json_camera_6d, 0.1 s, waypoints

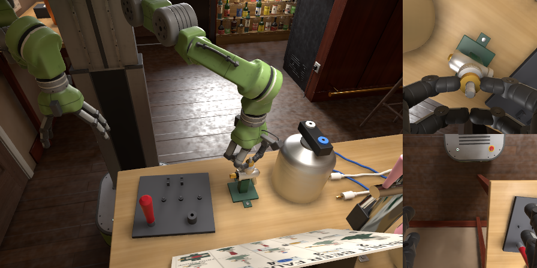R -332 3 663, 0 74 67, 98 -13 15, 126, tips 18 -74 147, 18 74 147, -18 74 147, -18 -74 147. L 121 77 694, -1 74 67, -76 43 -48, 18, tips 18 17 130, 18 -17 129, -18 -8 125, -18 8 125. Base. Camera 644, 0 -74 -67
{"right": {"position": [-0.332, 0.003, 0.663], "rotation": [-0.196, -0.659, 0.727, 0.981, -0.128, 0.148], "gripper": 0.126, "thumb": [0.018, -0.074, 0.147], "index": [0.018, 0.074, 0.147], "middle": [-0.018, 0.074, 0.147], "ring": [-0.018, -0.074, 0.147]}, "left": {"position": [0.121, 0.077, 0.694], "rotation": [0.647, 0.515, -0.562, -0.762, 0.430, -0.484], "gripper": 0.018, "thumb": [0.018, 0.017, 0.130], "index": [0.018, -0.017, 0.129], "middle": [-0.018, -0.008, 0.125], "ring": [-0.018, 0.008, 0.125]}, "base": [0.000, 0.000, 0.000]}

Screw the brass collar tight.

{"right": {"position": [-0.332, 0.004, 0.662], "rotation": [-0.196, -0.658, 0.727, 0.981, -0.128, 0.148], "gripper": 0.126, "thumb": [0.018, -0.074, 0.147], "index": [0.018, 0.074, 0.147], "middle": [-0.018, 0.074, 0.147], "ring": [-0.018, -0.074, 0.147]}, "left": {"position": [0.132, 0.074, 0.696], "rotation": [0.019, 0.668, -0.744, -1.000, 0.009, -0.018], "gripper": 0.003, "thumb": [0.018, 0.012, 0.128], "index": [0.018, -0.009, 0.126], "middle": [-0.018, -0.008, 0.127], "ring": [-0.018, 0.008, 0.126]}, "base": [0.000, 0.000, 0.000]}
